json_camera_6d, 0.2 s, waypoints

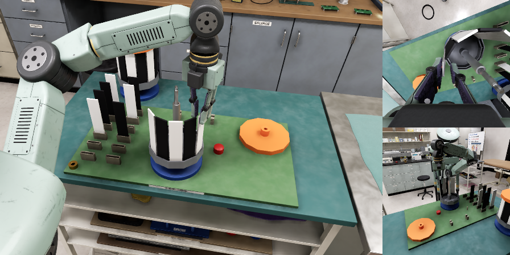R 23 -38 760, -3 76 65, -88 -33 35, 18. Base. Camera 693, 3 -76 -65
{"arm": {"position": [0.023, -0.038, 0.760], "rotation": [-0.479, 0.560, -0.676, -0.877, -0.333, 0.345], "gripper": 0.018}, "base": [0.000, 0.000, 0.000]}

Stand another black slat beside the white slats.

{"arm": {"position": [0.014, -0.072, 0.754], "rotation": [-0.479, 0.567, -0.670, -0.877, -0.335, 0.344], "gripper": 0.018}, "base": [0.000, 0.000, 0.000]}
